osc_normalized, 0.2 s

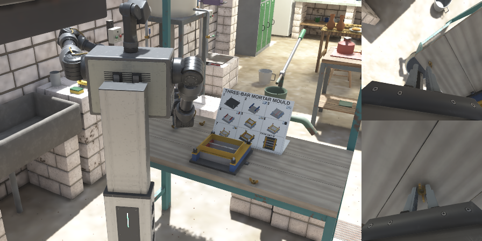R 569 -135 883, 0 0 -100, -90 -44 0, 21. L 399 199 1074, 0 0 -100, 31 -95 0, 20. Base. Camera -1524 -359 1933, 90 8 -43, 10 -100 1

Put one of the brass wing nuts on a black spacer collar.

[0.012, -0.013, 0.150, -0.065, -0.130, 0.000, 1.00, 0.000, 0.000, 0.000, 0.000, 0.000, 0.000, 0.64, 0.000, 0.000, 0.000]
